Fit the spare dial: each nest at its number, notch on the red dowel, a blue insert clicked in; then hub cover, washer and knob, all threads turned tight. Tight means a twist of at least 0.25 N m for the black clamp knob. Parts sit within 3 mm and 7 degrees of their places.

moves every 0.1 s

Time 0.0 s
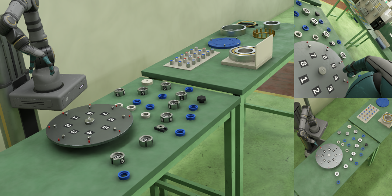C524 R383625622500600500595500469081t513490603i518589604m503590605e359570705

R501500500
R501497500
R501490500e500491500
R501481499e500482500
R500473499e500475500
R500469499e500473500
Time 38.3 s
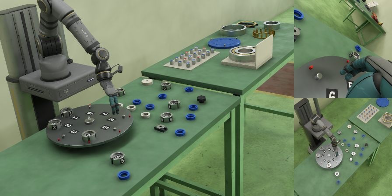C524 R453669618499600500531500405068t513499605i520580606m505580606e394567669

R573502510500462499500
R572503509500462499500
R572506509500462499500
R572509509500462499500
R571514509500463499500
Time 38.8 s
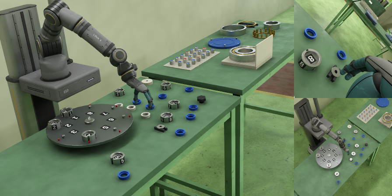C524 R483671623499600500576501435068t513499605i520580606m505580606e401579659

R567519508500465499500
R551525505500473499500
R534527503500482499500
R517520501500490499500
R507511500
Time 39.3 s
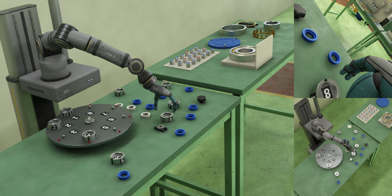C524 R503680626499600500594501466068t513499605i520580606m505580606e408600649

hold
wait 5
R499499500
hold
hold
hold
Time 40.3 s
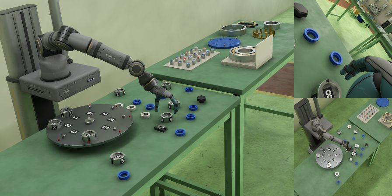C524 R503681626500600500594500467068t513499605i520580606m505580606e408601649

R499509500500501500500t500503500i500496500m500496500
R499517500e503510498
R500522500i500496500m500495500
R500520500t500503500i500496500m500495500
R500513500i500496500m500495500
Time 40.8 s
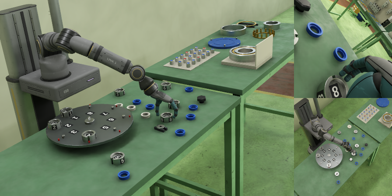C524 R503687626500600500594500466060t513502605i520575606m505574606e409605649

Rt500503500i500496500m500495500
Ri500496500m500495500
Rt500503500i500496500m500495500
Ri500496500m500494500
Rt500503500i500496500m500500499
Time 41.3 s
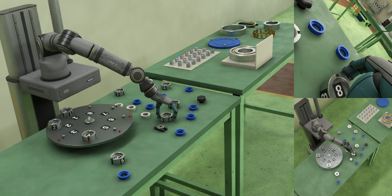C524 R503689626500600500594500466050t513506605i520569606m505568606e410605649

Rt500503500i500495500
Rt500498500i500495500
Rt500504500i499497500m500496500
Rt501518498i499492498m500490498
Rt502531494i498487497m500485496
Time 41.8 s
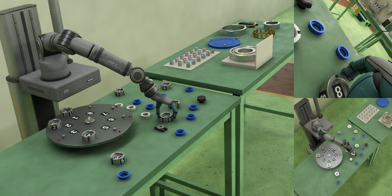C524 R503689626500600500594500466046t513507605i520565606m505566605e410605649

Rt502533493i499485497m500486496
R500498500t502534492i498482497m500483496
R500496500i498482496
R499490500m499483495
R498483500
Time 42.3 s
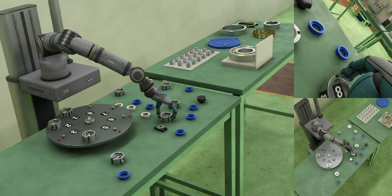C524 R503688626500600500594500466044t513508605i520564605m505565605e410605649

R491473502500497500500
R482465505500494500500
R465461509501488500500
R448464513501482500500
R435472517501477500500e427485484
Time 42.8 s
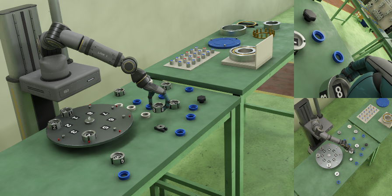C524 R494676628500600500597500477044t513508605i520564605m504565605e398595646

R429480519500474500500e420496486
R426487520500473500500e419507489
R426491521500473500500e420515495
R425494521501473500500e422521501
R426496521501472500500
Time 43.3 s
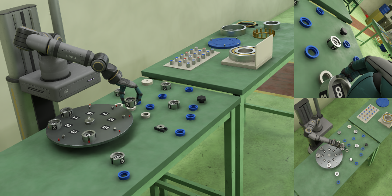C524 R464671635500600500599500513044t513508605i520564605m504565605e366597642

R425498521501472500500
R426499521501472499500
R426499521501473499500
R428499520501473500500e444523529
R438500517500477500500
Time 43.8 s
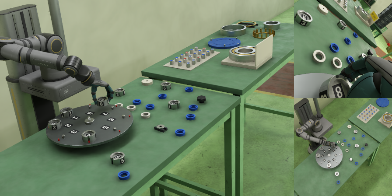C524 R433671643500600500587500549044t513508605i520564605m504565605e339606649

R452501514500482500500
R471501509501489500500
R486500504501494501500
hold
hold
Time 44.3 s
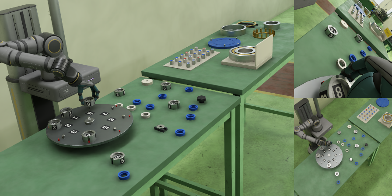C524 R420671646500600500578500563044t513508605i520564605m504565605e330610655

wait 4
R501499500
hold
hold
R501502501500499500500
R501505502500498500500
R501508502
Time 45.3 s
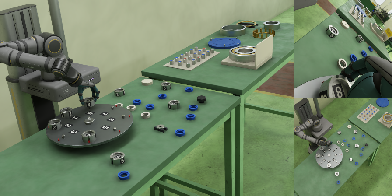C524 R421672647500600500577500564044t513508605i520564605m504565605e331610654

R501510501
R501510500
R500509500
R500506500
hold
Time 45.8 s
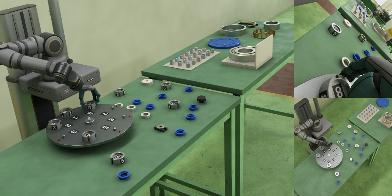C524 R421676647500600500577500564044t512508605i520564605m504565605e331611654

hold
hold
Rt500518498i499492499m501492498
R501499500t500499500i500499500m500499500
R501494500i500501500m500501500
R502488500t500499500i500502500m500502500
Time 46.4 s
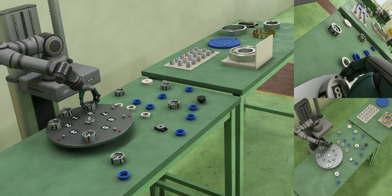C524 R421675647500600500577500564048t512505605i520566606m504566605e331611654

R508481500500502500500t500499500i500502500m500502500
R518478501500505500500t500498500i500503500m500503500
R538483503500511500500t500495500i500509500m500508500
R557491504500516500500t500493499i500512500m500512500e535484477
R569497505500520500500t500495500m501510500e548481473
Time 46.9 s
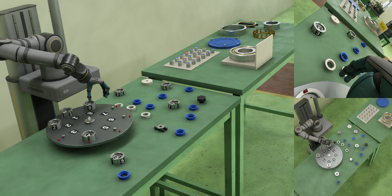C524 R433669648499600500584500554064t512499604i520576606m505576605e337606650

R574499506500522499500t500498500
R576499506500523499500
R577499506500523499500t500501500
R577500506500523499500
R577500506499523499500
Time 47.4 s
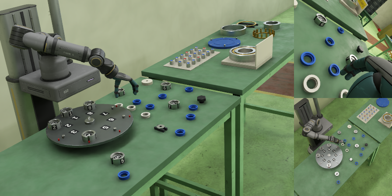C524 R464669651499600501597501525068t512499605i520579606m505579605e364594643

R576501506499522499500e582471513
R577501505499522499500e582478520
R576504505499522499500e580486526
R576506505499523499500e579495531
R574513505499522498500e576507532
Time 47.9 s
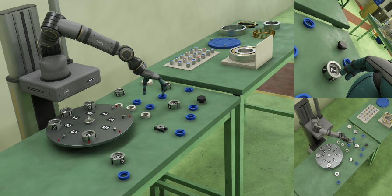C524 R495671654499600501600501494068t512499605i520579606m505579605e397586651

R570519505499521498500e570519531
R554525503499516499500
R536527502498511499500
R518521500
hold
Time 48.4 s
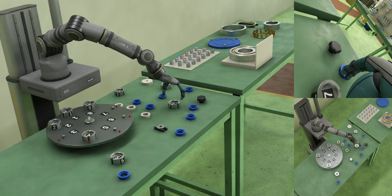C524 R513681656500600500597500476068t512499605i520579606m505579605e418594660

hold
hold
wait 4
R499499499
hold
hold
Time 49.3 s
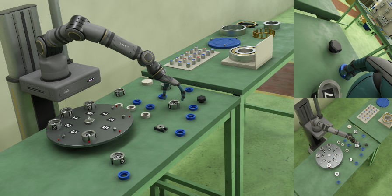C524 R513681656500600500597500476068t512499605i520579606m505579605e419595661

R499508499t500504500i500496500m500495500
R499517499
R500522499t500504500i500496500m500495500
R500520499t500504500i500496500m500495500
R500513500501500500500t500504500i500496500m500495500
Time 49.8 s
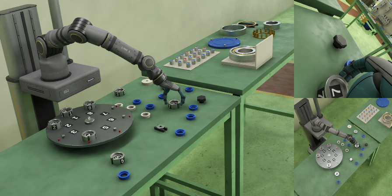C524 R513687656500600500597500476056t512504605i520573606m505573605e421598662

R499506500t500504500i500496500m500495500
Rt500504500i500496500m500495500
Rt500504500i500496500m500495500
Rt500504500i500496500m500499500
Rt500499500i500496500m500501500
Rt500504500i500498500m500497500
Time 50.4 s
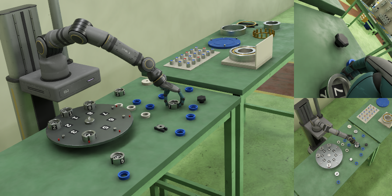C524 R513689656500600500597500476049t512507605i520568606m505569605e421598661

Rt501518498i500492499m500491498
Rt502530494i499487498m500485496
Rt503533492i499484497m500484495
Rt503534491i498482497m499482495
hold
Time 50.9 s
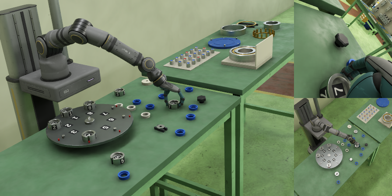C524 R513689656500600500597500476044t512510605i520567605m505567605e421598661

R500498499
R500496499
R499490499
R498483500
R494473502500496500500
